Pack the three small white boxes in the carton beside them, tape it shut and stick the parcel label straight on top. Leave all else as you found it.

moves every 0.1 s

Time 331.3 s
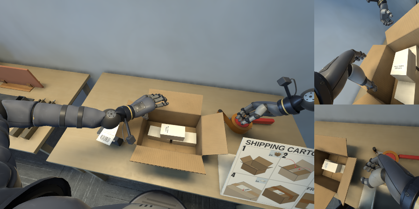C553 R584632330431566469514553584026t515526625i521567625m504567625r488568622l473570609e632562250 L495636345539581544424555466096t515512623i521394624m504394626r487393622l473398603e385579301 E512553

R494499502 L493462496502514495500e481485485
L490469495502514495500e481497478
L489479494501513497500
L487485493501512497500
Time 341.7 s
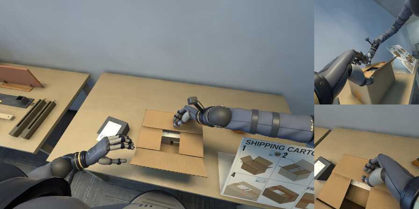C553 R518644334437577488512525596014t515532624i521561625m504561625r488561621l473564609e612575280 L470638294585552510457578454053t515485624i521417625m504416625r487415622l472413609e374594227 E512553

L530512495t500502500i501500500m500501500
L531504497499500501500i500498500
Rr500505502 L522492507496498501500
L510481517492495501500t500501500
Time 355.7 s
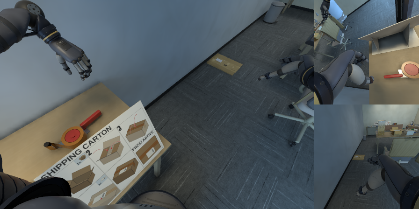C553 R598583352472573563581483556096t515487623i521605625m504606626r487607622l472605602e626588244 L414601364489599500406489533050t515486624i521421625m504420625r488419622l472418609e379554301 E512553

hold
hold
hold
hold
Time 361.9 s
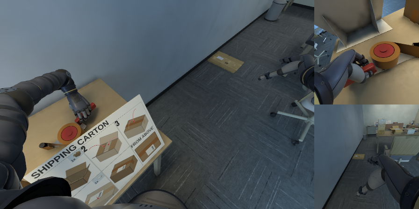C553 R598583352472573563581483556096t515487623i521605625m504606626r487607622l472605602e626588243 L395662349484597480421500561015t518469623i521437626m504439625r488441621l472443609e396582310 E512553

L497469496t500465484i499523490l500501500e477477490
L497467496
L497466495
L497465494
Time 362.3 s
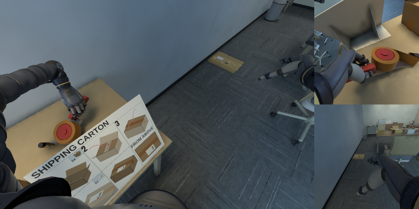C553 R598583352472573563581483556096t515487623i521605625m504606626r487607622l472605602e626588243 L394648347484597480421500561015t518469623i523438626m504440625r488442621l472443609e386573305 E512553

L495464493
L495463493t499465484r500502499l501500500
L495463493
L496463493
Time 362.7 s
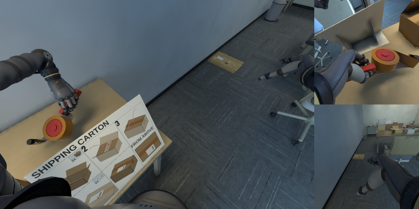C553 R598583352472573563581483556096t515487623i521605625m504606626r487607622l472605602e626588243 L392633345484597480420500561016t517469624i523438626m504440625r488441621l473442609e379566299 E512553

L496465494
L497478496
L499492498e499494499
hold
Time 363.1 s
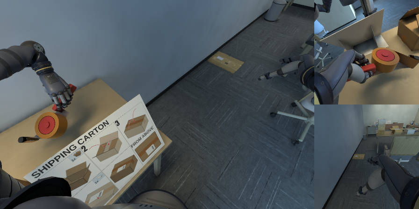C553 R598583352472573563581483556096t515487623i521605625m504606626r487607622l472605602e626588243 L391626343485597480420500561016t517469624i523438626m504440625r488441621l473442609e376562296 E512553

Lt498465484i496524489r500502500l501502499
L501498500
Lt499467486i499523490m500509497
Lt501471488i504521492m500508497l499500500
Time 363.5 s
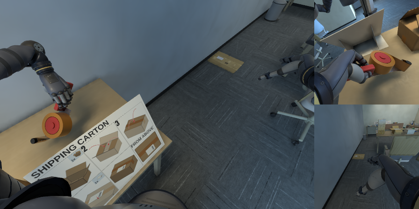C553 R598583352472573563581483556096t515487623i521605625m504606626r487607622l472605602e626588243 L391626343485597480420500561016t514469624i518438626m504439625r488441621l474443608e376561296 E512553

Lt501473490m501507497l499499500
Lt500474490i502519492
Lt500475491i500518493m500506498
Li500516494m500505498
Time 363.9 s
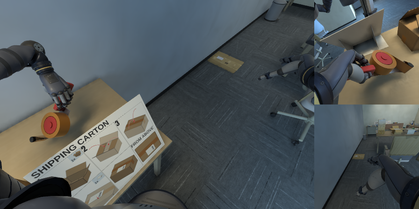C553 R598583352472573563581483556096t515487623i521605625m504606626r487607622l472605602e626588243 L391626343485597480420500561017t513471624i520439625m504440625r488441621l473442609e376561296 E512553

Lt501475491i499515494r500501500
L503497501t502471489i500517493m500506498r500502500
L517487510503502501500t504464484i499521491m500508497r500503499
L533476519508504502500t504463484r501504499
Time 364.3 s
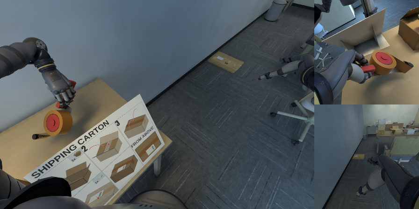C553 R598583352472573563581483556096t515487623i521605625m504606626r487607622l472605602e627588243 L396622346484597484422497562016t513470624i520439625m504440625r487441622l473442609e377561297 E512553

L542470522511504503500t504462483i499524490m500510497
L543469521512503502500m500511496
L543470519512503501500
L542470517511503501500t504460481i492519491m501509496r500505498
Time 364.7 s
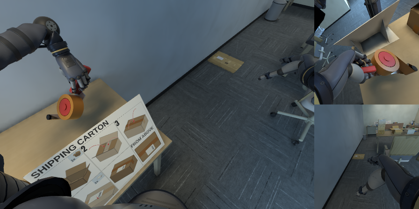C553 R598583352472573563581483556096t515487623i521605625m504606626r487607622l472605602e626588243 L413610356480598502425483564016t513473625i529444625m504441625r488440622l472442609e379557301 E512553

L543470515512503500500e509489511
L544469513512503500500t506458481l501501500e508487510
L545469510512503499500i497522490m500509496
L545469508513503498500
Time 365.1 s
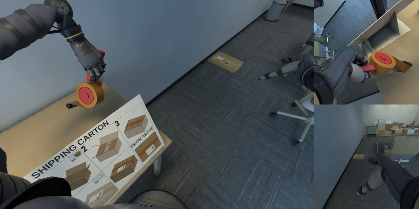C553 R598583352472573563581483556096t515487623i521605625m504606626r487607622l472605602e626588243 L432598362481596521428472563016t514470624i516438626m504440626r488442621l473442609e383553305 E512553

L545468505513503497500t506462482i501525489l500501500
L544468502513502497500
L544467499513503496500t504463482i504527488m501510495r500501500
L544468496513503496500e509487507
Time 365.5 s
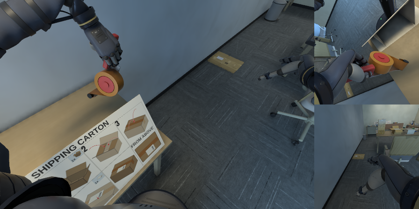C553 R598583352472573563581483556096t515487623i521605625m504606626r487607622l472605602e626588243 L452584364487590541429463560016t516470624i521438626m504440625r488443621l473443609e388550309 E512553

L544468493513503495500e507487505
L543468490513503494500e507489505
L542468486512504493500e509490506
L542469483512505493500e508490505
